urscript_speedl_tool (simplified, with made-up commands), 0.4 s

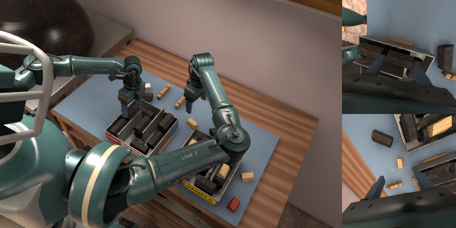R 109 786 637, 0 100 0, -68 0 -73, 80. L -151 850 657, -11 98 -17, 54 20 82, 74. Base. Camera 944, 1 80 60, 100 -1 0

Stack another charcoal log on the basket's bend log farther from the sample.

right: speedl(in_tool([0.000, 0.000, 0.000, 0.00, 0.00, 0.00]), a=5)
right: rq_move(70)
left: speedl(in_tool([-0.001, -0.026, -0.006, 0.04, 0.00, 0.00]), a=5)
left: rq_move(84)
set_base([0.000, 0.000, 0.000])
